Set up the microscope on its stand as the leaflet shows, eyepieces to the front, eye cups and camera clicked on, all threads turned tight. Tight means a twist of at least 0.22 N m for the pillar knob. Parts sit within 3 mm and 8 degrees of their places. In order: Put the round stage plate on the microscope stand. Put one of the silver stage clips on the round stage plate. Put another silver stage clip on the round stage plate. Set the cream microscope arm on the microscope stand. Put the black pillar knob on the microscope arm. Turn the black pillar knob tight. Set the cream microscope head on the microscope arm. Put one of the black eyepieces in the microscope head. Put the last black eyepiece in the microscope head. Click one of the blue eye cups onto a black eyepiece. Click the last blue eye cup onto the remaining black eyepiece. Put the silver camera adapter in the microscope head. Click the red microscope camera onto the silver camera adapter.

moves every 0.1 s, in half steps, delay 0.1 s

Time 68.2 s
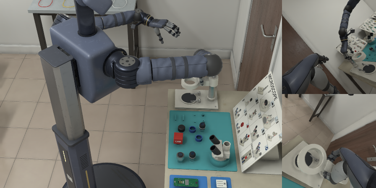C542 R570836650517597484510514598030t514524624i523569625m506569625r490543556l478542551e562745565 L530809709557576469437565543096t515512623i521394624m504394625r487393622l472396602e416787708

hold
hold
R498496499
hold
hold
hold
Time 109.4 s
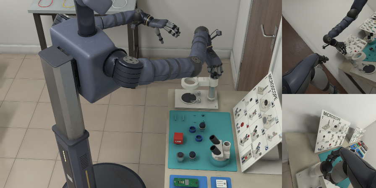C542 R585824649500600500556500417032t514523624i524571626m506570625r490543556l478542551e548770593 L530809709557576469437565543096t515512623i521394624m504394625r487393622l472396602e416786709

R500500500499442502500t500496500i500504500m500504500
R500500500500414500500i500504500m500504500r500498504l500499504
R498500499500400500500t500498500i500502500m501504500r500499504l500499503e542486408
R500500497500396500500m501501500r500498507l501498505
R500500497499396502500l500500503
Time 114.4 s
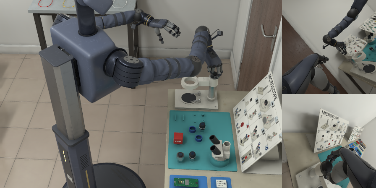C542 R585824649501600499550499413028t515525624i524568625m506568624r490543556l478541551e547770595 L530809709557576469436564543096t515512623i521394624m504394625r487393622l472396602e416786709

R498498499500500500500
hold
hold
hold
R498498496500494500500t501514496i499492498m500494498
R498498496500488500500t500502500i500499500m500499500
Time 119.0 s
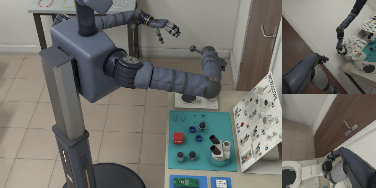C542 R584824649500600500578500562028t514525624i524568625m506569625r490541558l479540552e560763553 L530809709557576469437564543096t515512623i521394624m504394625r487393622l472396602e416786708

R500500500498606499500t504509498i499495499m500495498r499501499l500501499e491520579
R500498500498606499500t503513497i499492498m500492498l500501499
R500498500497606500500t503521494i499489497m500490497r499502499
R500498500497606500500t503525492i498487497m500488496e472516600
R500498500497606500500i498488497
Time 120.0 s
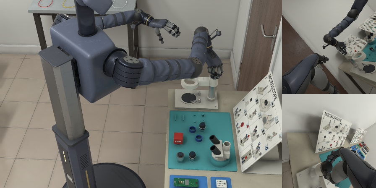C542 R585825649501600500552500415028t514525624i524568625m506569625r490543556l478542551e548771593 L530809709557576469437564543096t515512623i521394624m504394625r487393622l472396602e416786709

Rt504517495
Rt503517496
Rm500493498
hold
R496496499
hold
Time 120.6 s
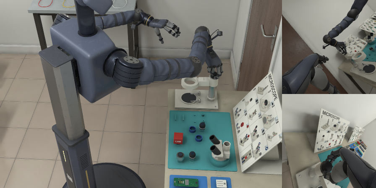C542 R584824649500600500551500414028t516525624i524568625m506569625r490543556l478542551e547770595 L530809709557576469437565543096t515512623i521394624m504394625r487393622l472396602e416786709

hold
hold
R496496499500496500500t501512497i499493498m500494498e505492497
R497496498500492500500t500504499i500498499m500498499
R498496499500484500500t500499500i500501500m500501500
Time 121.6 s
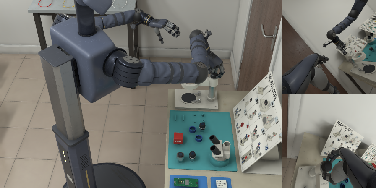C542 R584824649501600500587499452037t516520624i524573626m506573625r490543556l478542551e552770584 L530809709557576469437565543096t515512623i521394624m504394625r487393622l472396602e416786708

R500498497500398503500r500498506l500499504
R498500499500396503500t499500500l500499503e525478407
R500500500502396501500r500500502l500500502
R500500500502398501500r500500502
R501500498502400501500r500500502l501500502
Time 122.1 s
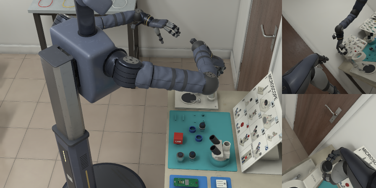C542 R584824649500600499586501551040t515519624i523575626m506574625r490540563l478539557e560764556 L530809709557576469437565543096t515512623i521394624m504394625r487393622l472396602e416786709

R501500498502402501500r500500502e507468452
R503498500502412501500r500500502l500500502
R503496502502424501500r500500502
R503498502502430501500l500500501
R504498501502432501500
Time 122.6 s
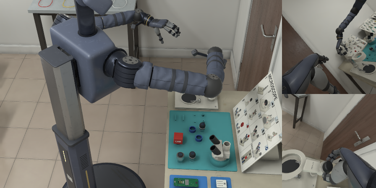C542 R584824648500600499525501597040t515519624i523575626m506574625r490540566l478539559e561759550 L530809709557576469437565543096t515512623i521394624m504394625r487393622l472396602e416786709

R503500500502432501500
R500500500502430501500
R500500500500420500500
R499500502500410500500
R498500503502434501500
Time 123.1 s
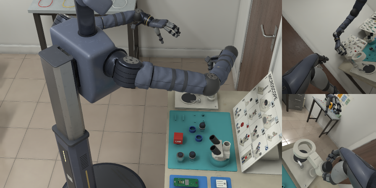C542 R584824648500600499465501594040t515519624i523575626m506574625r490540566l479539559e560763556 L530809709557576469437564543096t515512623i521394624m504394625r487393622l472396602e416786709

R499498502502472501500
hold
R500498497
hold
hold
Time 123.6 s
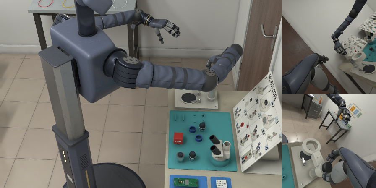C542 R584824648500600500447500584040t515519624i523575626m506574625r490540566l479539559e559765564 L530809709557576469437564543096t515512623i521394624m504394625r487393622l472396602e416786709

R500502503
R500502503
R502502501
hold
hold
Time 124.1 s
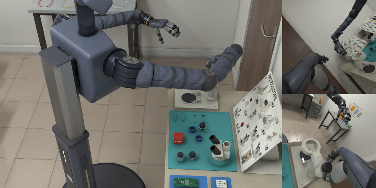C542 R584824649500600500447500585040t515519624i523575626m506574625r490540566l479539559e559765565 L530809709557576469437565543096t515512623i521394624m504394625r487393622l472396602e416786709

R500500500501504498500t500503500i500497500m500498500
R500500500501508498500t500505500i500495500m500495500
R500498497500516500500t500505500i500495500
R500498497500528500500t501500500i500495500m500495500
R500500500500550500500t501505499i500498499m500499499
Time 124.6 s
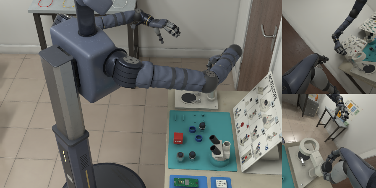C542 R585824649500600500457500590032t514522625i523569626m506570625r490540566l479539559e559765561 L530809709557576469437565543096t515512623i521394624m504394625r487393622l472396602e416786709

R500500500500570500500t502520495i499492498m500493497r500500498l500500498e506482441
R498500499501578498500t503534488i498486495m500487494r500500497l501500497
R497498500501574498500t505537485i498482494m500484493r500500497
R499498502502570501500t505535486i498481494m499483494r500500497l501501497
R499498502502570501500t505533487r500500497e502494491
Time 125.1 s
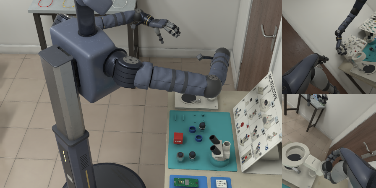C542 R585825648501600500514500599027t514526624i524568625m506568624r490540563l479539557e561761551 L530809709557576469437564543096t515512623i521394624m504394625r487393622l472396602e416786708

R499498502500572500500t505530489i497484495m499485495r500500497l500500498
R499498502500576500500t504526492i498487497m501489496r500500497l500500498
R499498502500584500500t504520494i498490498m501491497l500500498
R499498502500596500500t503516496i499492498m501493498r500501497l500501498
R499498502500602500500t503512497i498494498m500495498l500501498
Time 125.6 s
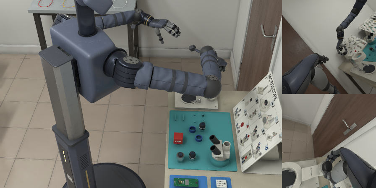C542 R584825649500600501581499559028t514525624i524568625m506568625r490540558l479540553e560763554 L530809709557576469437564543096t515512623i521394624m504394625r487393622l472396602e416786709

R499498502500604500500t503509498i499495499m500496499e489520581
R499498502499606502500t503510498i499494499m500495498r500501499l500501499
R500498500497606500500t504516496i499491498m500492497
R500498500497606500500t504520494i498489497m500490496r500502499e470516599
R499498502497606500500t505520495i498490497
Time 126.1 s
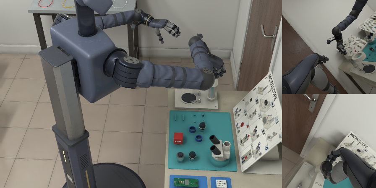C542 R585825649501600501598500478028t514525624i524568625m506568625r490541557l478542551e557768571 L530809709557576469437564543096t515512623i521394624m504394625r487393622l472396602e416786709

R499498502499606502500t505521494i498489497m499490497
R498498499499604502500t505522494
R496498499499574502500
R496498499499534502500
Rt505520495
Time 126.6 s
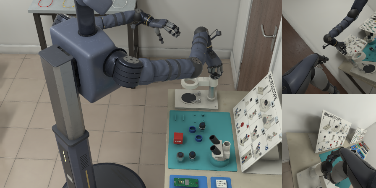C542 R585825649501600501552500415027t514525624i524568625m505568625r490543556l478542551e547770594 L530809709557576469437565543096t515512623i521394624m504394625r487393622l472396602e416786709

R497498498499502502500
R497498500t504517496i499491498m500492497
R497498500499498502500t501508498i499496499m500497499
R497498500499494502500t499500500i500501500m500501500
R498498499500486500500t499498500i500501500m500502500e511494486
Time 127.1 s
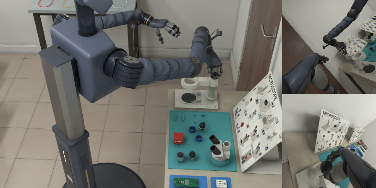C542 R585825649501600500553499415029t515524624i524569626m505569625r490543556l478542551e547770594 L530809709557576469437565543096t515512623i521394624m504394625r487393622l472396602e416786709

R498498499500476500500t499497500i500502500m500503500
R500498500500452500500t499496500i500503500m500503500
R500500500500422500500t500496500i500504500m500504500r500498502l500499501
R501500498500402500500m501503500r500498506l500499503
R500500497499398502500t501499500r500500505l500499503e538484407
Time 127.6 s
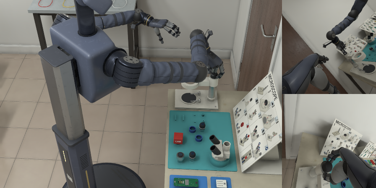C542 R585824649501600500589499455039t514519624i524574626m506574625r490541558l478541552e554770580 L530809709557576469437565542096t515512623i521394624m504394625r487393622l472396602e416786709

R500500497499398502500r500499503l501498506
R500500500500398500500r500500502l500499503
R500500500500396500500l500500503e520478411
R500500500502396501500r499500503l500500502
R501498498502398501500
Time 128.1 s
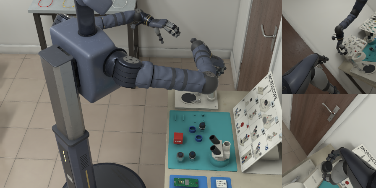C542 R584824649501600499588500547040t515519624i524574626m506575625r490541563l478540558e560764557 L530809709557576469437565543096t515512623i521394624m504394625r487393622l472396602e416786708

R501500498502402501500r500500502e507474447
R503498500502410501500r500500502l501500501
R503498502502422501500e506474487
R503498502502430501500
R504498501502432501500
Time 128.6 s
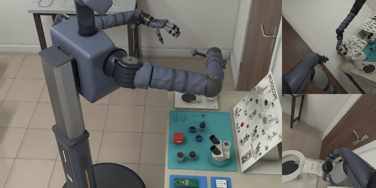C542 R584825649501600499535500594040t515519624i524574626m506575625r490541566l479539560e561759550 L530809709557576469437565543096t515512623i521394624m504394625r487393622l472396602e416786708

R503498500502432501500
R500500500500432500500
R502498501500424500500e490540545
R500500500500412500500
R497502500500424500500
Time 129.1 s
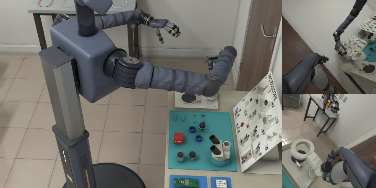C542 R585824649500600500470500596040t515519624i524574626m506575625r490541566l479539560e560763555 L530809709557576469437564543096t515512623i521394624m504394625r487393622l472396602e416786709

R499498502500460500500
R500498500
hold
hold
hold
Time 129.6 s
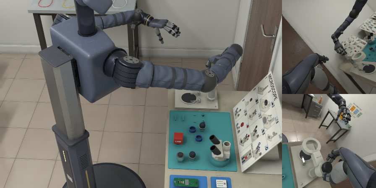C542 R584824649500600500447500585040t515519624i524574626m506575625r490541566l479539560e559766565 L530809709557576469437565543096t515512623i521394624m504394625r487393622l472396602e416786708

R500502503500504500500t500504500i500495500m500496500
R500502503501508498500t500505500i500494500m500495500
R500500500501516498500t500505500i500494500m500495500
R501500498500528500500t500499500i500496500m500495500
R501500498500550500500t501510498i499495499m500497499r500500499l500500499
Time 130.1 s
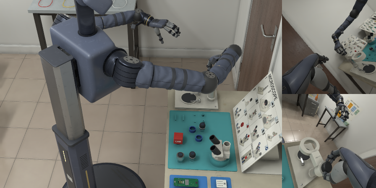C542 R585824649501600500454500589032t515522625i524569626m506570625r490541566l479539560e559766563 L530809709557576469437565543096t515512623i521394624m504394625r487393622l472396602e416786708

R500500500500570500500t503523493i498489496m500492496r500500497l500500497
R498500499502578501500t504534488i497485495m499487494
R497498500502576501500t505531489m499488495r500500497l501500497
R499496502502574501500t506531489i498483495m499487495r500500497l501501498
R499498502500574500500t506530490l501501498
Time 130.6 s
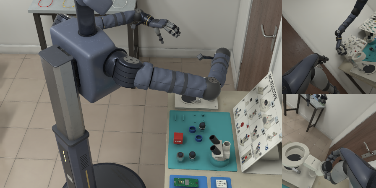C542 R585825649500600500515500599027t513525624i523568625m506568624r490540562l479539556e560764551 L530809709557576469437564543096t515512623i521394624m504394625r487393622l472396602e416786708

R498498503500576500500t506528491i498484495m500488496r500500497l500500498
R498498503500578500500t506523493i498487496m500490497l500500498
R498498503500586500500t506520494i498489497m500492497r500501497l500500498
R498498503500598500500t506518496i498490498m500493498r500501497l500501498
R498498503500604500500t506516496i498491498l500501498
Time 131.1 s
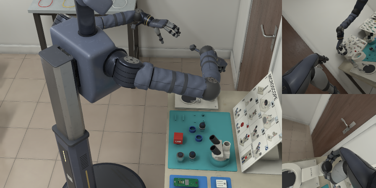C542 R585825649500600500583500556028t513524624i524568625m506568624r490541558l479540553e559766554 L530809709557576469437564543096t515512623i521394624m504394625r487393622l472396602e416786708

R499498504498606499500m500494498r500501498
R499498504498606499500t505515497l500501499e482518593
R500498503498604499500r500501499
R500498503499604502500t505517496r499501499
R498498503499606502500t506518495
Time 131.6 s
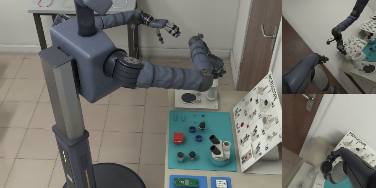C542 R585825649501600501597500475029t513523624i523567626m506568625r490542556l478542551e556771571 L530809709557576469437564543096t515512623i521394624m504394625r487393622l472396602e416786709

R499498502499606502500e458500602
R497498500497600500500
R496498499497568500500t508519495i499491497m500490497
Rt511519495i498491497
Rm500488496
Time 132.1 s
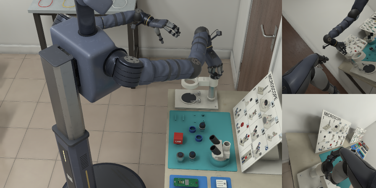C542 R585825649501600500552499415027t509526623i525566625m506570625r489543556l478542551e546772595 L530809710557576469436565542096t515512623i521394624m504394625r487393622l472396602e416786709

Rt513518495
Rt511515497i498493498m499491497
R496496499499500502500t504506499i499497499m499497499
R496496499499496502500t499500500i500501500m500501500
R496496499500486503500t500498500i500502500m500502500
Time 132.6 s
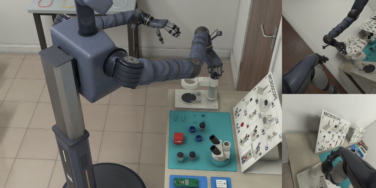C542 R585825649501600500554499416029t509525623i525567625m506571625r489543556l478542551e546772594 L530809709557576469436565543096t515512623i521394624m504394625r487393622l472396602e416786709

R497498498500474503500t500497500i500503500m500503500
R497498498500446500500t500496500i500503500m500503500
R498500499500418500500i500503500e538498423
R500500497500402500500m500501500
R500500497500398500500t502499500i500502500r500499502l500499501
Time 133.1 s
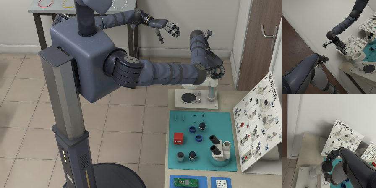C542 R585824649501600500591500458037t509521623i525572625m506575625r489543556l478542551e553772579 L530809709557576469437565543096t515512623i521394624m504394625r487393622l472396602e416786708

R500500497500398500500t504499501i499502500r500499504l501498503
R500500500499398502500t504499501r500498507l501498506e525478410
R500500500500396500500t504499501i499501500l500500504
R500498500500396500500r500500504l500500502
R501500498502400501500r500500502l500500502
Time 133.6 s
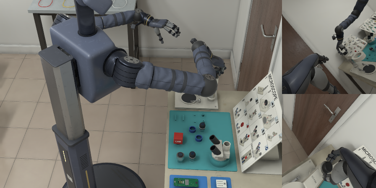C542 R584825649501600499587500550040t514519625i524574625m506575625r490540563l478540556e559767556 L530809709557576469437565543096t515512623i521394624m504394625r487393622l472396602e416786708

R503498500502402501500r500500502e509468451
R503498500502412501500r500500502
R502498501502422501500l501500501
R503500502502428501500
R504498501502430501500r500500501l501500501
